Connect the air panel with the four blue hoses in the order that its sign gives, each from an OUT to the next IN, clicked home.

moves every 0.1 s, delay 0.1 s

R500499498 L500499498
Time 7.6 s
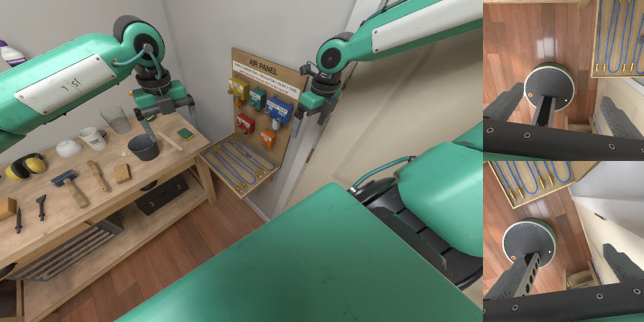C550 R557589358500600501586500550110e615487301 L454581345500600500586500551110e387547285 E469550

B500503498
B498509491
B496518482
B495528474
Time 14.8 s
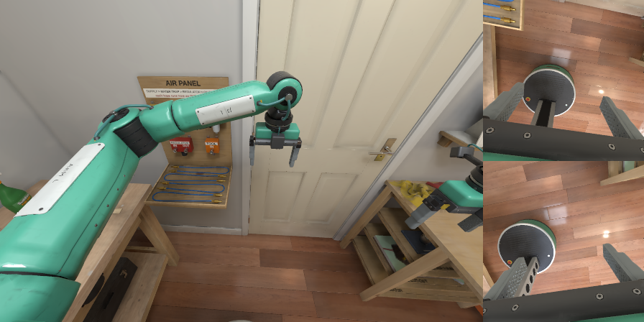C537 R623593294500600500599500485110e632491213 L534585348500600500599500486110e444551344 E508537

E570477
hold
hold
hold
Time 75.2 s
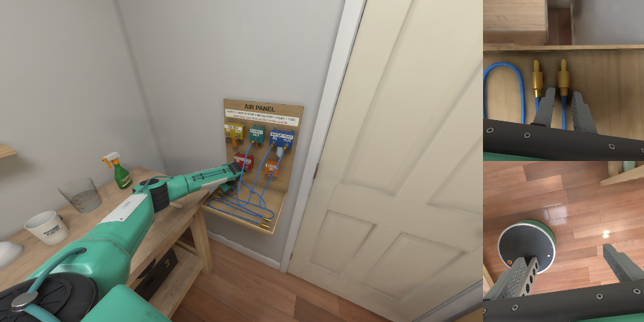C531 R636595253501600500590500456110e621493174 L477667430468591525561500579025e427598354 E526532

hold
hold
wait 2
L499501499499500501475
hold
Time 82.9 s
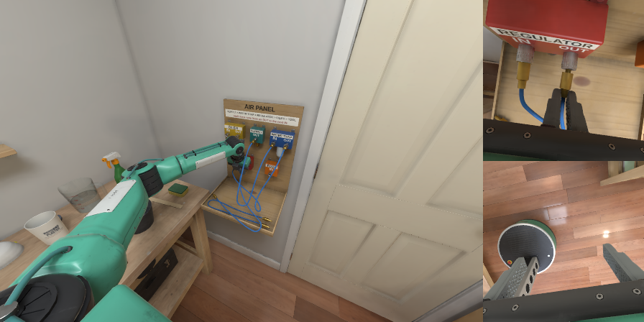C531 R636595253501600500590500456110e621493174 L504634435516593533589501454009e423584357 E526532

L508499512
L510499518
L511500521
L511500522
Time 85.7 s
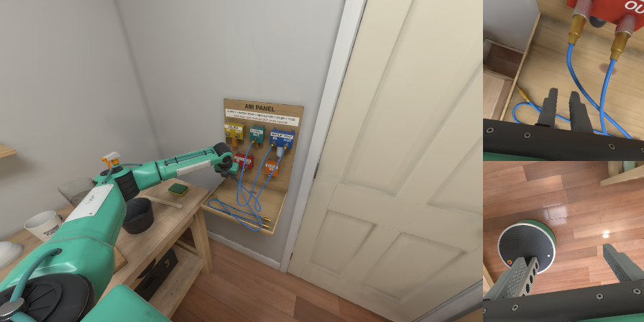C531 R636594253501600500590500456110e621493173 L485638424506593537597503476018e407584351 E526532

L475522496499482501500
L480521497499482502500
L483520498499481502500
L485520498499481501500e505505501
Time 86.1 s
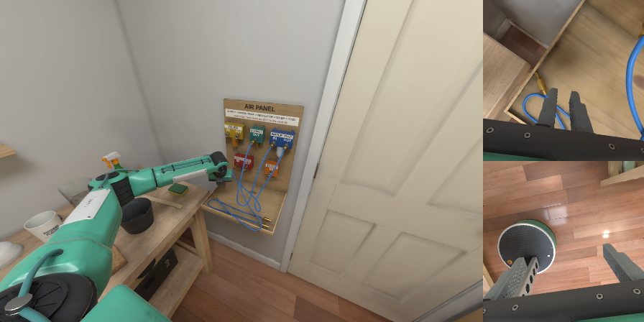C531 R636594253501600500590500456110e621493173 L475648423494593536600505503018e403587349 E526532

L485520498499482501500
L487517497499482501500
L490515496499481501500
L494511495500481501500
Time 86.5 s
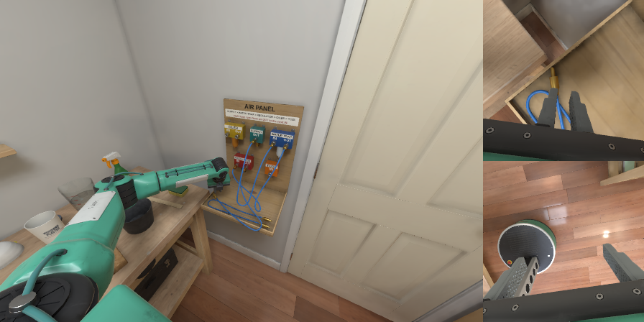C531 R636595253501600500590500456110e621493173 L469656422483593532595507531018e405590349 E526532

L497509494500482501500
L499506493500484500500
L501503494500487500500
L501501496500491500500
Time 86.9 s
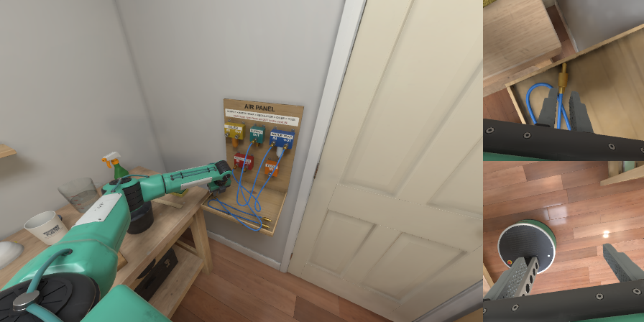C531 R636595253501600500590500456110e621493173 L468660420475593527584507553018e408593350 E526532

L500500497500494500500
hold
hold
L500499499500500500500
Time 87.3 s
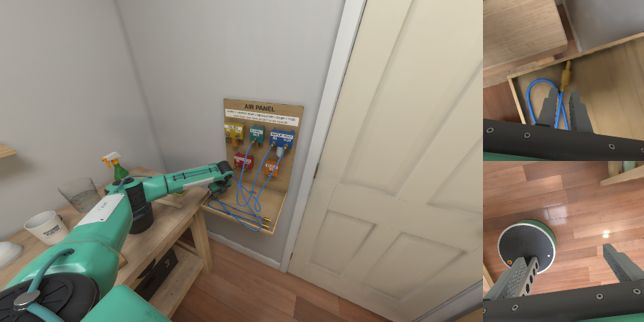C531 R636595253501600500590500456110e621493173 L468660419473593525580507560018e410594350 E526532

hold
L499500500501500500507
L497502502503501501500
L495504504507502502500
L493506508511502503500
L491509510514502504500
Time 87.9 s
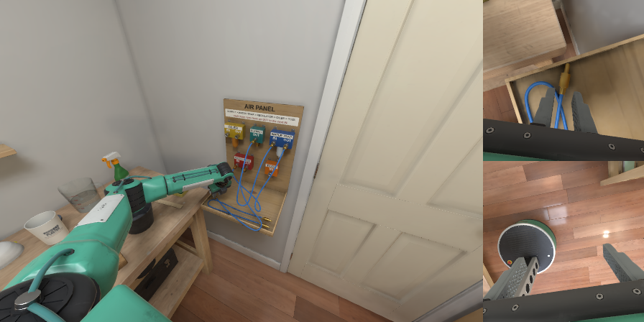C531 R636595253501600500590500456110e621493173 L467661421472591530581506559025e409595350 E526532

L492511508512502504500e498503498
L495511505507502502500
L497509503503501501500
L498507501
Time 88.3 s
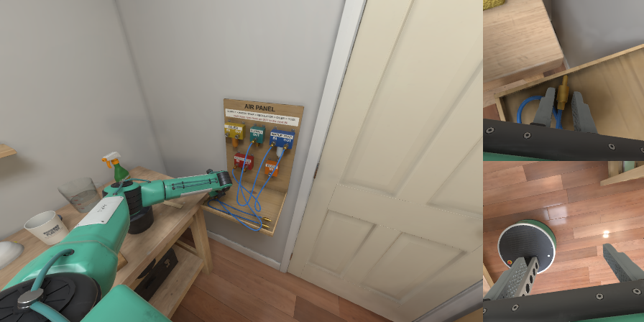C531 R636594253501600500590500456110e621493173 L464666424469584545582500557025e408596349 E526532

hold
L500501499
hold
hold
L500501499500500500475
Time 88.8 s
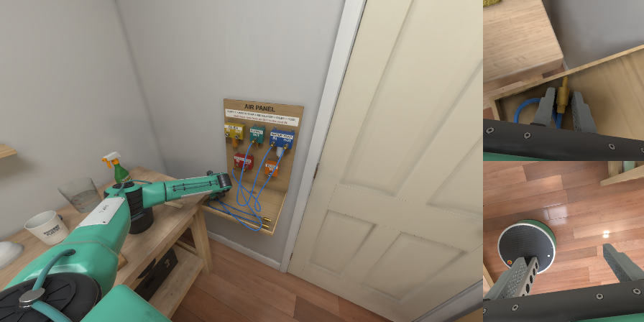C531 R636595253501600500590500456110e621493174 L464668425468583545582500557025e408597349 E526532

hold
hold
hold
hold
hold
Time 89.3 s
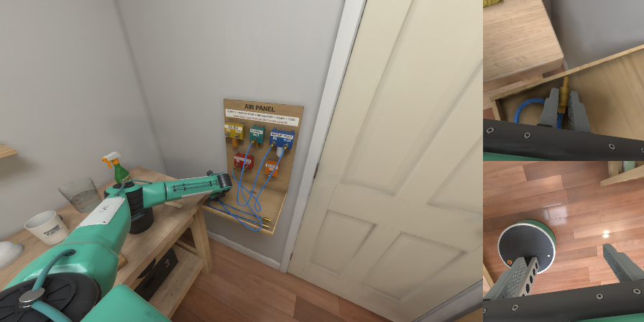C531 R636595253501600500590500456110e621493174 L464668425468583545582501557015e409597349 E526532

L499496498500502499500
L498489496500503499500
L496476493500505500500
L496465490500508500500
L496456489501510500500e477479494
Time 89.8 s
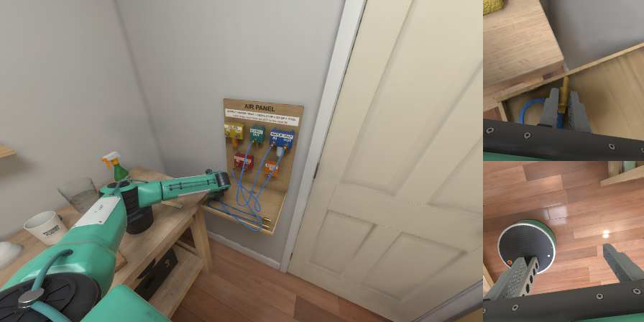C531 R636595253501600500590500456110e621493173 L463663423470583547585500553015e405595347 E526532

L496451490501513500500e478477494
L498449492500515500500e477476492
L499449494500516500500
L500449495500517501500
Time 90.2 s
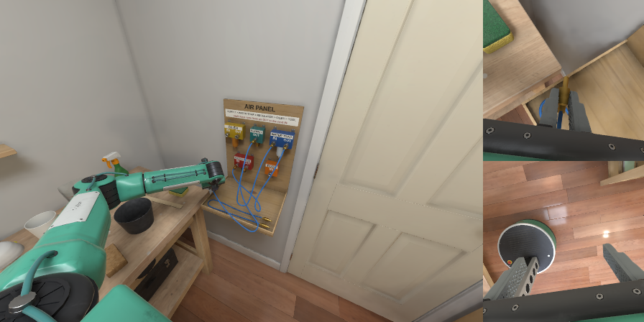C531 R636595253501600500590500456110e621493174 L462643420480583552593500536015e394585344 E526532

L501450496500518501500
L502449497501519500500
L502450498501518500500
L505451503500519500500
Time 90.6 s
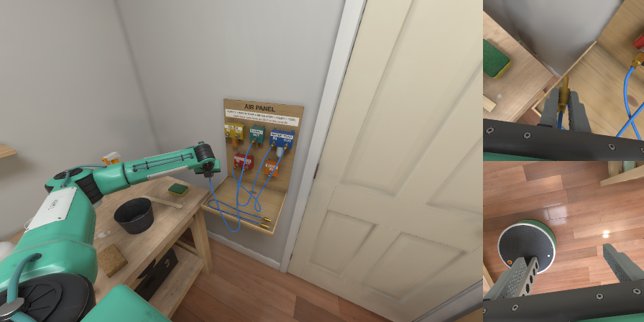C531 R636595253501600500590500456110e621493174 L463622418494583556599500510014e386577340 E526532

L508454508500519500500e499485501
L512457515500518500500
L515458520501518500500
L517463524501517500500
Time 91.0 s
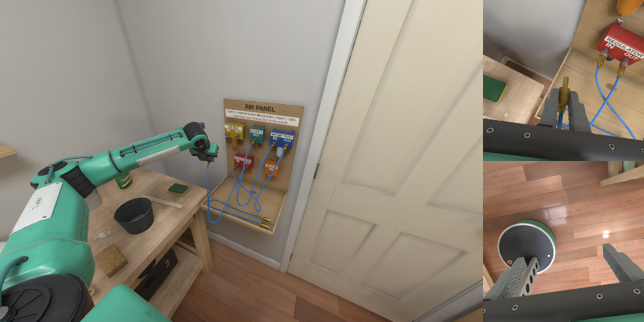C531 R636595253501600500590500456110e621493174 L466602422510583555598500482014e385571340 E526532

L517468526501515500500
L517476528501512500500
L516485528501508500500
L514493526500504500500
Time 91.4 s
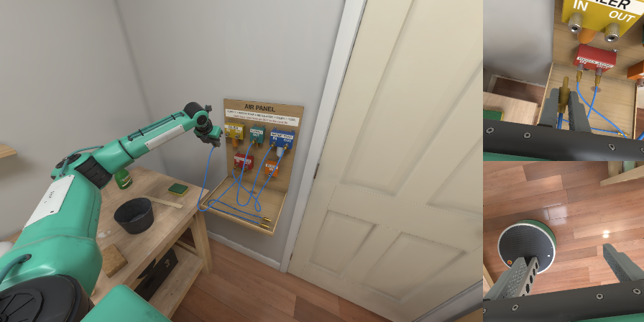C531 R636595253501600500590500456110e621493174 L474589433522583552592500461014e394569347 E526532

L512498522e522497512
L508501516
L504500509501500500500
L501499503
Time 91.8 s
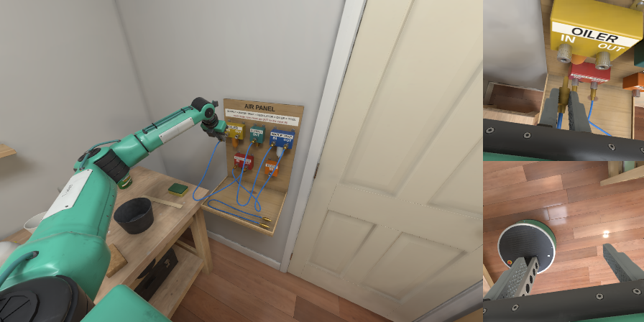C531 R636594253501600500590500456110e621493173 L479588443524583550590500457014e403567352 E526532

hold
hold
hold
hold
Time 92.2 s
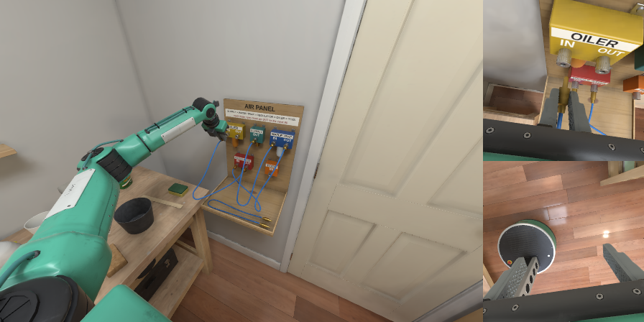C531 R636594253501600500590500456110e621493173 L480588444524583551590500457014e404567352 E526532

L500499500
L499498504
L498498508
L500498510
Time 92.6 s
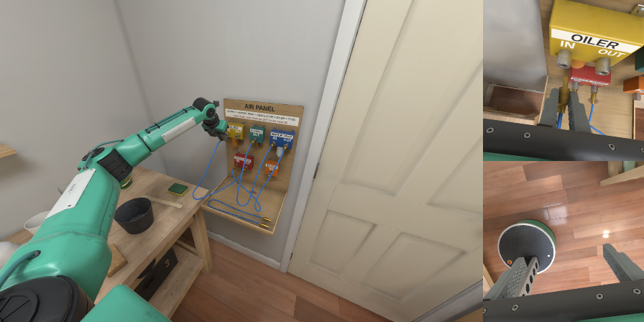C531 R636594253501600500590500456110e621493173 L479588445524583551590500457014e405567352 E526532

L502499511501500500500
L504499512
L505499512501500499500
L506499513
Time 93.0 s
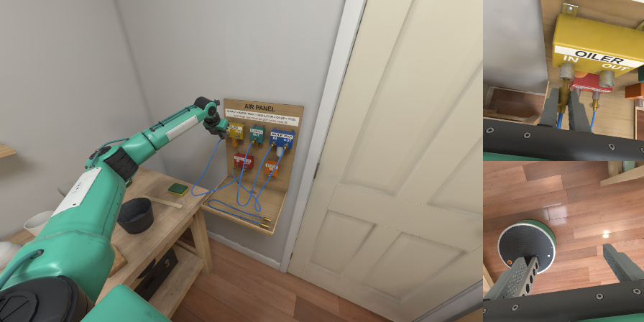C531 R636594253501600500590500456110e621493173 L480588450524583551590500457015e409567354 E526532

L507500516502500499500
L508501518
L509501521
L507502518504499499500
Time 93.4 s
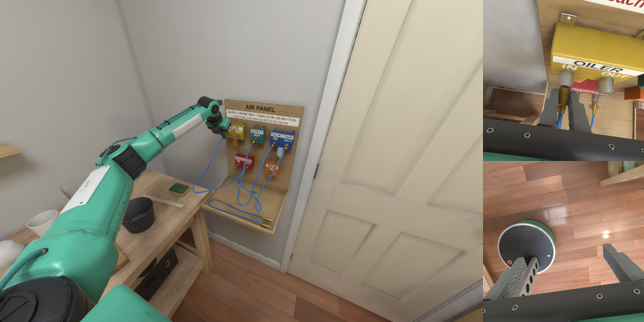C531 R637594254501600501590500456110e622493176 L483588455525583550590500456015e415567358 E526532

hold
L504501512
L502501507504500499500
L501500503503500499500
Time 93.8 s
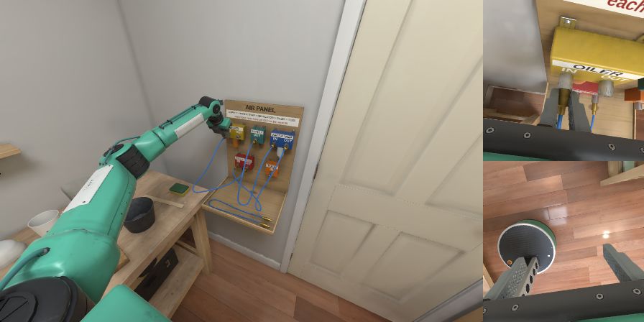C531 R637594254501600501590500456110e622493176 L483588456524584550590500457015e416567359 E526532

L500499500
L500499499502500499500
hold
L501499500
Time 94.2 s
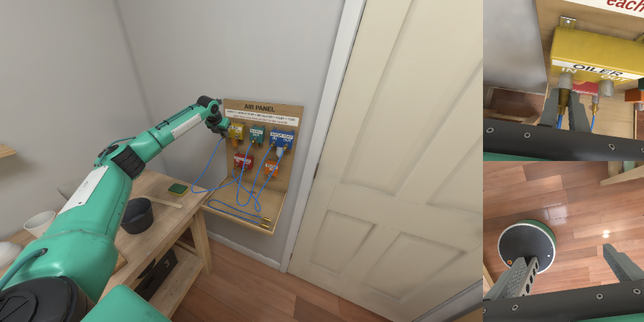C531 R637595254501600500590500456110e621493174 L481588453524583550590500457014e413567356 E526532

hold
L501499500501500499510
L500499500501500499505
L500499499
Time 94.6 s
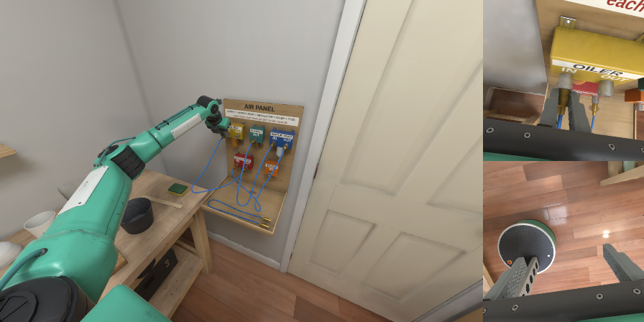C531 R636594253501600500590500456110e621493174 L481587453524583550590500457014e413567356 E526532

hold
hold
hold
hold
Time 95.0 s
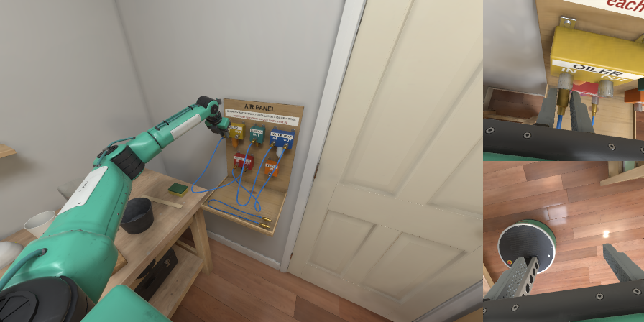C531 R636594253501600500590500456110e621493173 L482588453525583551590500457020e412567356 E526532

L497497494
L495494488500501500500e491495497
L494493479500504501500
L494495470499507501500
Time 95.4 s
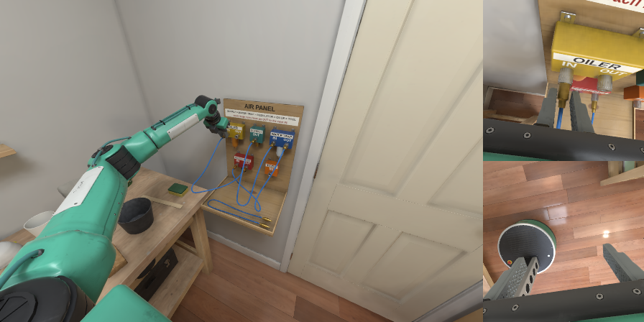C531 R636594253501600500590500456110e621493173 L480586450525582551590500456019e409566354 E526532

L495500462498511501500
L497506457498514501500
L500511454498517501500
L502514455498519501500
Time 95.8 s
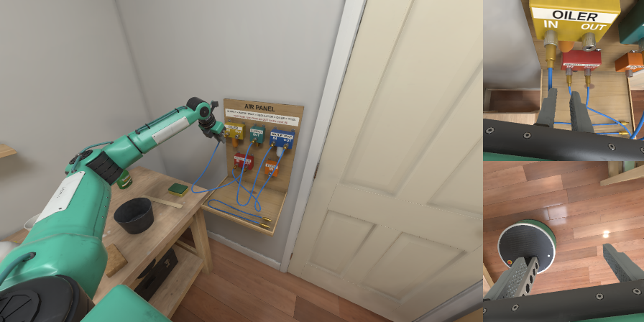C531 R636594253501600500590500456110e621493173 L479588434532584544581500441019e399568349 E526532

L505519459498519502500
L508525463498519502500
L512533470498519502500e494508495
L516540477499519502500e500509499
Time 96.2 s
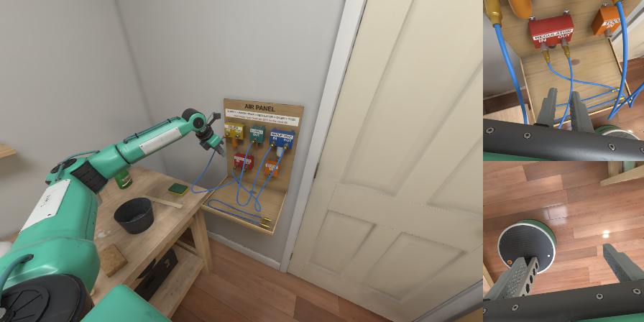C531 R636594253501600500590500456110e621493174 L482597417540586532561501421019e390571344 E526532

L518546481499518502500
L520549483499518502500
L521550485499518502500
L521550487499518502500
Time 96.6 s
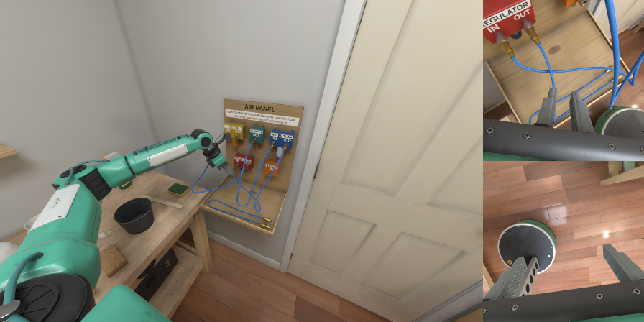C531 R636595253501600500590500456110e621493174 L490618410544588518537501407019e391577344 E526532

L521549488499518502500
L522550488500518502500e521518509
L522549487500518502500
L522545485500518502500
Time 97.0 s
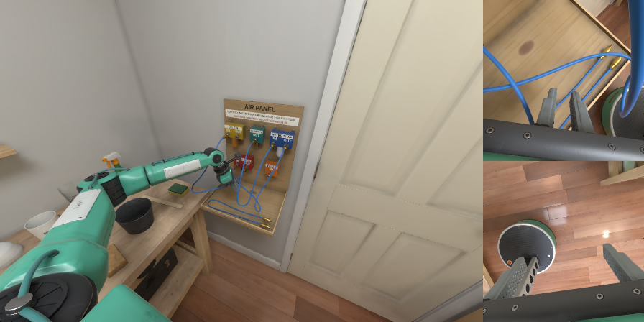C531 R636595253501600500590500456110e621493174 L499640405545589505511500401019e398585347 E526532

L524539478500518503500
L527531473501518502500
L528522467501519502500
L528516463501518502500e522508507
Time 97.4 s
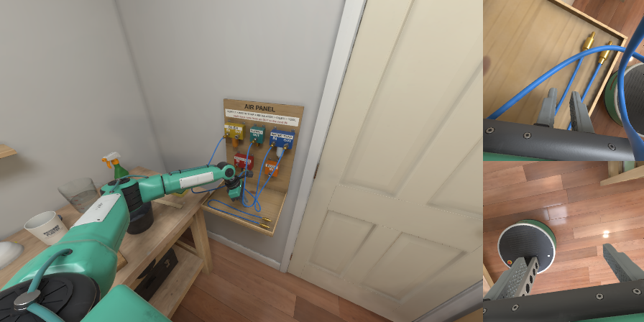C531 R636595253501600500590500456110e621493173 L510656395542591493483500401019e408593349 E526532

L526510466500516501500
L521505473500514501500
L514503481500510500500
L507501489500506500500
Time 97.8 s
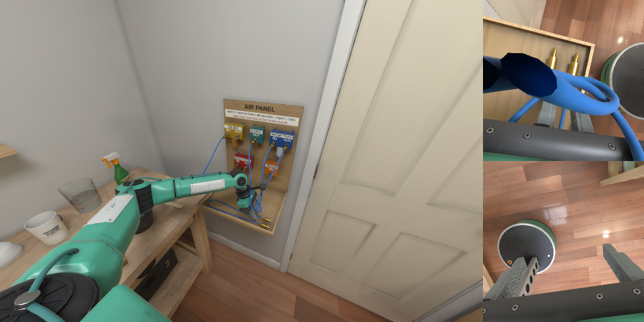C531 R636595253501600500590500456110e621493174 L520660382537591484461500408019e416596352 E526532

L503500494500503500500
hold
hold
hold
L502503498
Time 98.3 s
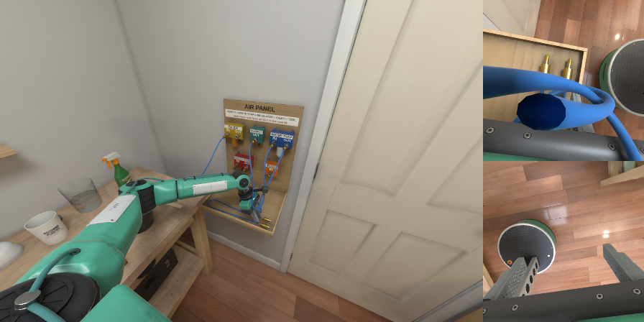C531 R636595253501600500590500456110e621493174 L521661380536591482457500410019e417597352 E526532

L505507496
L506510496
L504512497501500500500
L502512498
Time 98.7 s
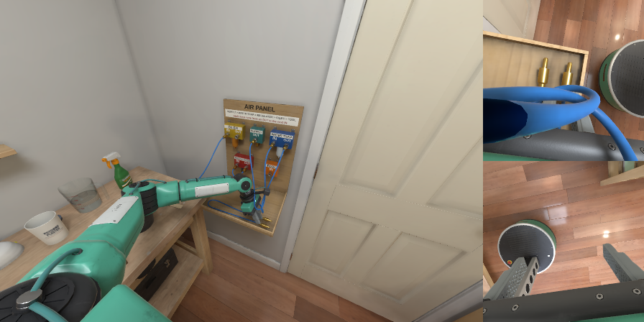C531 R636595253501600500590500456110e621493174 L523664379537591482457500410019e419599352 E526532

L500511498
L499509497
L499507497
L499505498
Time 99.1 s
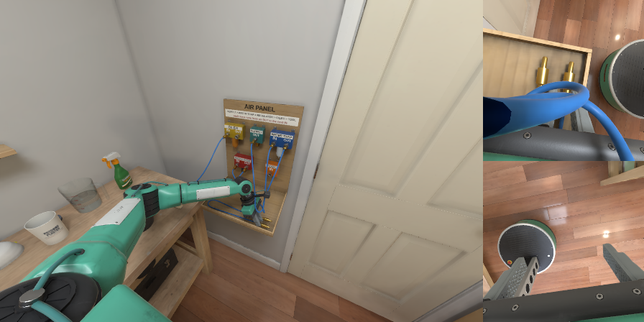C531 R636595253501600500590500456110e621493173 L524668379537591482457499410019e420601351 E526532

hold
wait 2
L500503497
L501503496
hold
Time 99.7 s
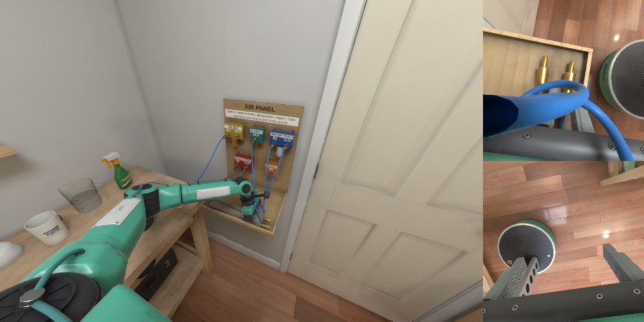C531 R636595253501600500590500456110e621493173 L524668379537591481457499410019e420601351 E526532

hold
L500503497
hold
hold
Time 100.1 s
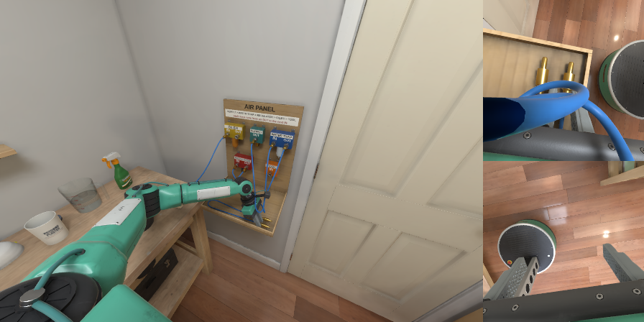C531 R636595253501600500590500456110e621493173 L524668379537591481457499410019e421601351 E526532

L500503497502500500481
hold
hold
hold
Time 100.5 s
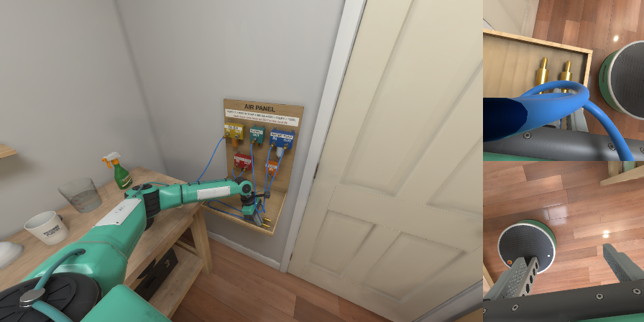C531 R636595253501600500590500456110e621493173 L524668379537591481457498410009e421601351 E526532

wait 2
L495499499503499501500
L489495501503497501500
L479488506502493500500
L470480511501490500500e472485495
L461472516501486500500e466480493
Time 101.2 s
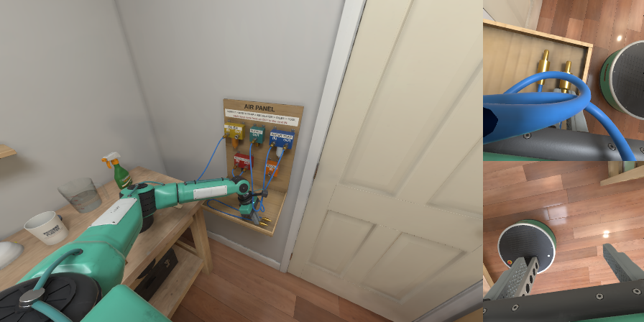C531 R636595253500600500590500456110e621493173 L519666380537591484462500408009e416600350 E526532

L457468519500483500500e464478491
L458466520499482499500
L461463521499482500500
L468460521500482500500
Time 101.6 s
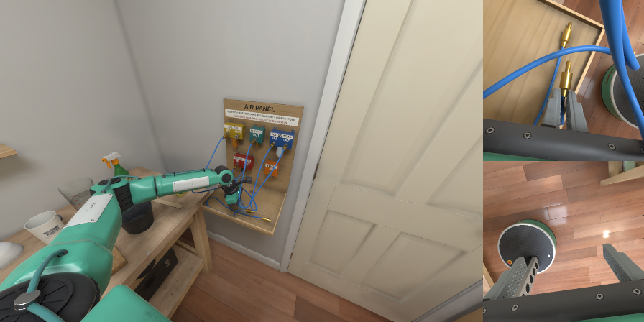C531 R636595253500600500590500456110e621493174 L503653388541591494485500401009e400591347 E526532

L474457522500481500500
L479454522500480500500
L482452522500480500500
L485450521500481500500
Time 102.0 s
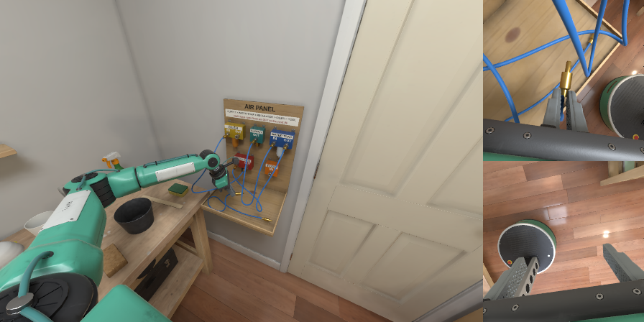C531 R636595253501600500590500456110e621493174 L492635398541591506513500401009e392583343 E526532

L487449520500481500500e500482503
L491448518500481500500e503481505
L494446517500480499500e507483507
L497447515500480499500e511485509
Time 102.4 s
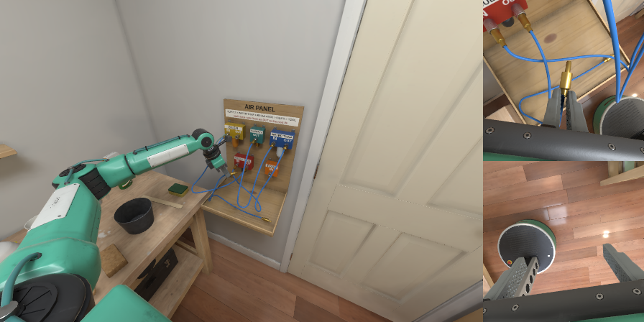C531 R636595253501600500590500456110e621493174 L486613407537591517541500409009e391575344 E526532

L499449514500480500500e513483510
L501457513500481500500
L503465513501481500500
L504476513501481500500
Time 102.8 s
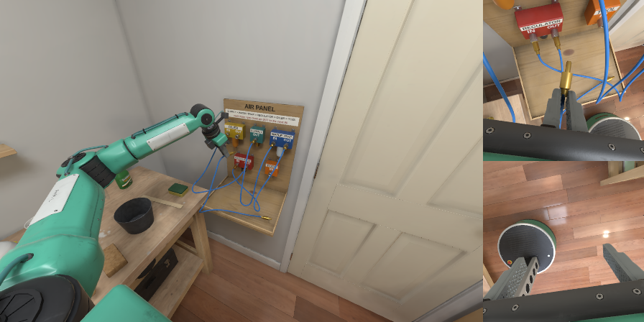C531 R636594253501600500590500456110e621493174 L486592414531591527566500425009e396568348 E526532

L506484515500482500500
L508493518500484500500
L509499521500486500500
L509503523500490500500
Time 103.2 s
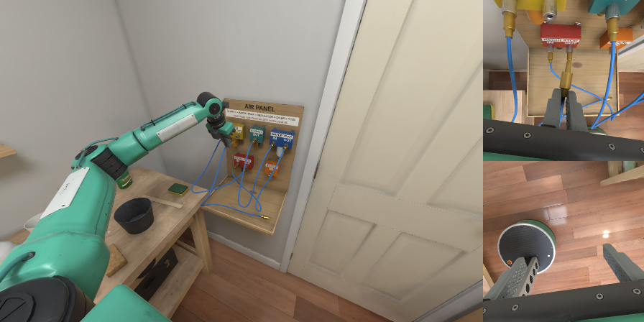C531 R636594253501600500590500456110e621493174 L488585421523591535584500445009e404565352 E526532

L508505522501493500500
L506505516501496500500
L503503510
L501501504500499500500
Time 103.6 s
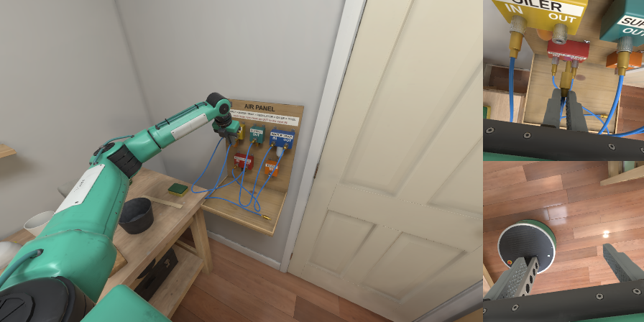C531 R636594253501600500590500456110e621493173 L492587430518591538590500456009e412565355 E526532

hold
hold
hold
hold
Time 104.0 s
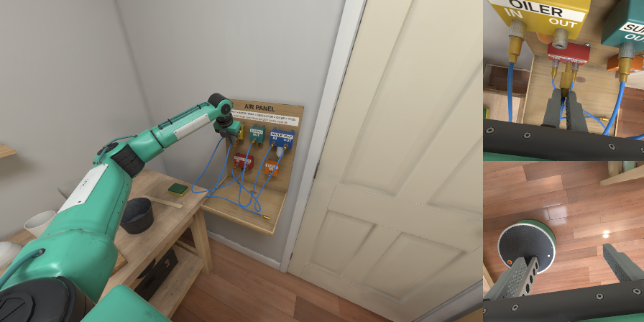C531 R636594253501600500590500456110e621493173 L492588432518591538590500457009e413565356 E526532

hold
hold
hold
hold
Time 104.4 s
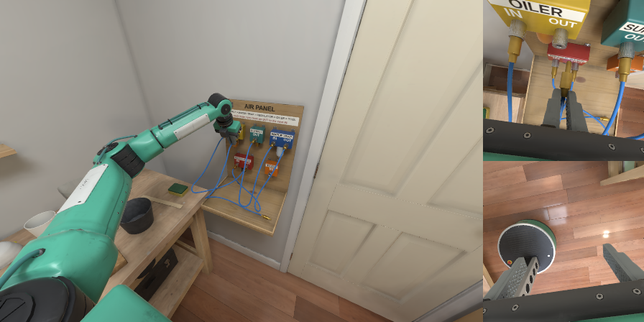C531 R636594253501600500590500456110e621493173 L492588431518591538590500456009e413565356 E526532

hold
hold
hold
L496498504501500499500
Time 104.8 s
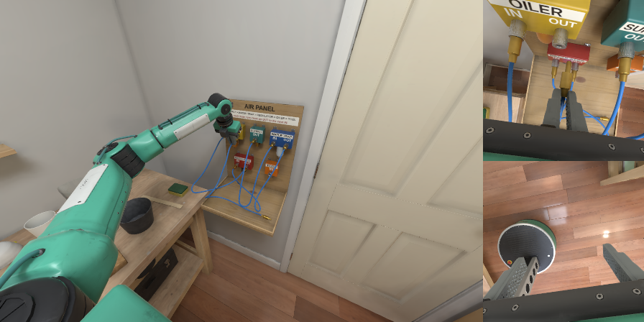C531 R636594253501600500590500456110e621493173 L492588431518591538590500456009e413565356 E526532

L493498508
L493498511
L496498513501499499500e507497503
L501499513e510497505
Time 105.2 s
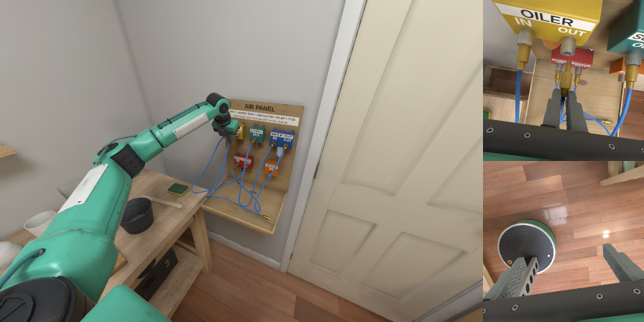C531 R636594253501600500590500456110e621493173 L490587436519590539590500457009e413565356 E526532

L504499512e513498504
L506500512e517498506
L507500515
L507501517501500500500
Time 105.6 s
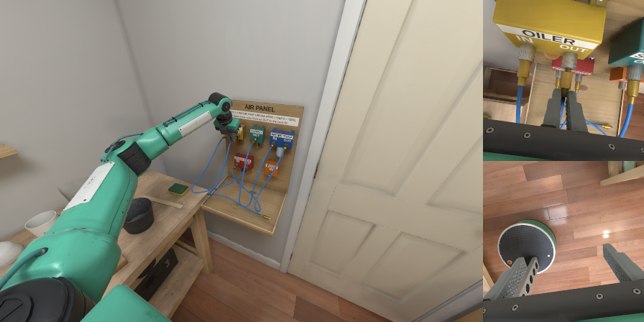C531 R636595253501600500590500456110e621493174 L492588441519591538590500457009e418564358 E526532

L508502520
L508503519
hold
L504502513
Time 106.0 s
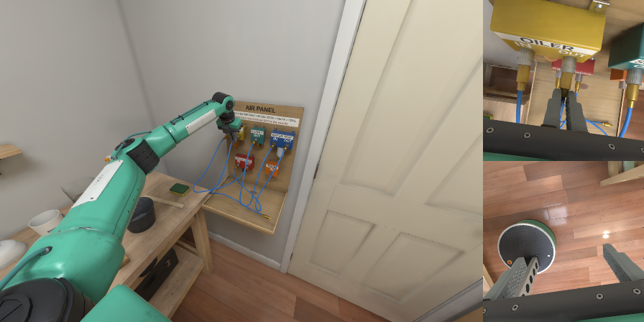C531 R637594255501600501590500456110e622493177 L494587445517592535590500456008e425564362 E526532

L502501507
L500500502
L499500499
L499499499
